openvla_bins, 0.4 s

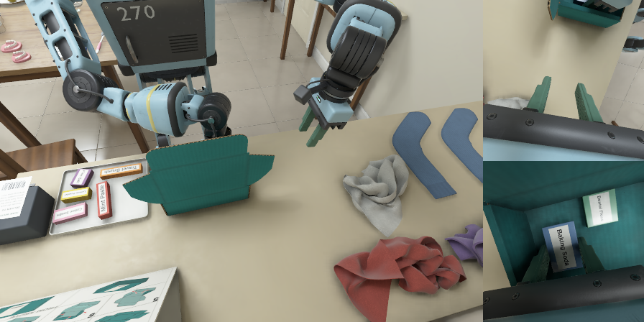R -53 45 713, 4 78 62, -97 19 -17, 45. L 160 -64 592, -19 60 78, -23 -80 56, 40. Base. Camera 627, 2 -59 -80

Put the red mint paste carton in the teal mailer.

128 130 130 128 128 128 135 128 128 128 128 128 128 93 128 128 128
